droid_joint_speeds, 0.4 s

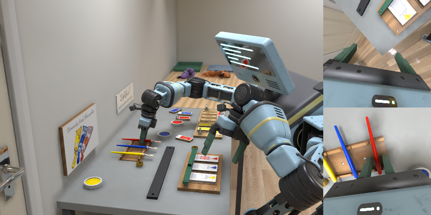R joints 137 39 -97 82 -95 85 -116, 656 -270 26, 22 -9 -97, -35 -94 1, 30. L joints 126 54 -49 129 -88 116 -9, 448 257 174, 40 1 -92, -90 -17 -40, 110. Torso joints 242. Base. Camera 762 1204 644, -13 -95 -30, -99 14 -1

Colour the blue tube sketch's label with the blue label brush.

[0.10, -0.46, 0.14, -0.73, 0.35, 0.39, -0.29, 0.67, 0.00, 0.00, 0.00, 0.00, 0.00, 0.00, 0.00, 0.00, 0.000, 0.000, 0.000, 0.000]
